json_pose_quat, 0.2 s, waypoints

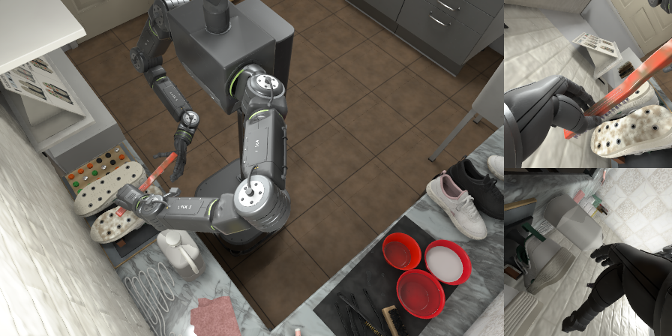R 329 0 193, 100 0 -2, 0 100 0, 81, tips 13 -19 99, 18 97 100, 4 98 101, -11 98 98, -24 95 80. L 469 110 324, 10 -34 -93, -28 89 -36, 14, tips 16 -26 105, 20 -51 106, 6 -52 105, -9 -36 47, -18 -35 43. Base. Camera 468 660 1271, -31 -38 -87, -78 62 0
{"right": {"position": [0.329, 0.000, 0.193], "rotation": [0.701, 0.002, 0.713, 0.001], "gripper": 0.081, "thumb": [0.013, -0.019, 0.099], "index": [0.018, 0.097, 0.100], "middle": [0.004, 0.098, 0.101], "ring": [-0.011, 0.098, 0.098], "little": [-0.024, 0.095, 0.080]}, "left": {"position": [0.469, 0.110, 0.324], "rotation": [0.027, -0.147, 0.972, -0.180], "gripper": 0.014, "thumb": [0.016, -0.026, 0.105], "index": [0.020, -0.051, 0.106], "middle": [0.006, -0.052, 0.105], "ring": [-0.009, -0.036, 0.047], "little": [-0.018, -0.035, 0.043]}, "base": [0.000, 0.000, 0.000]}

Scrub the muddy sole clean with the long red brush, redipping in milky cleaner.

{"right": {"position": [0.333, 0.038, 0.139], "rotation": [0.706, 0.001, 0.708, 0.003], "gripper": 0.080, "little": [-0.023, 0.096, 0.080]}, "left": {"position": [0.455, 0.089, 0.297], "rotation": [0.000, -0.103, 0.990, -0.100], "gripper": 0.000, "thumb": [0.018, -0.050, 0.096], "index": [0.018, -0.038, 0.101], "middle": [0.005, -0.041, 0.101], "ring": [-0.008, -0.035, 0.048], "little": [-0.018, -0.034, 0.044]}, "base": [0.000, 0.000, -0.001]}
